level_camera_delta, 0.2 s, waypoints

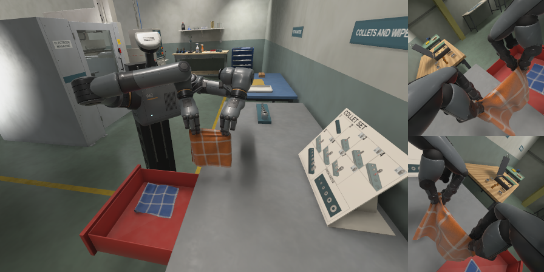R -49 349 688, 9 100 1, 14 0 -99, 0, tips 16 34 123, 24 48 124, 6 51 124, -14 43 57. L 69 348 666, -10 99 4, 42 0 91, 0, tips 17 -36 123, 24 -51 125, 6 -51 123, -14 -43 56. Base. Camera 1430, -2 48 88, 100 5 0

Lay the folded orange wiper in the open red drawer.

R500500501500500500500t506539480i498479490m500483490r500499501 L501500500500500500500t505462479i498523488m500513492r500501501 B483501431
